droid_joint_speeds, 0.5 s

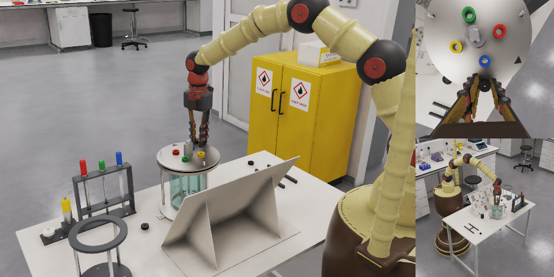R joints -17 30 21 71 0 58 -101, 689 207 230, -1 0 -100, 88 47 -1, 24. Torso joints 248. Base. Camera -376 920 810, 74 -53 -41, -58 -82 1

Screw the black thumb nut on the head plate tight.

[0.00, 0.00, 0.00, 0.00, 0.00, 0.00, -0.28, 0.70, 0.000, 0.000, 0.000, 0.000]
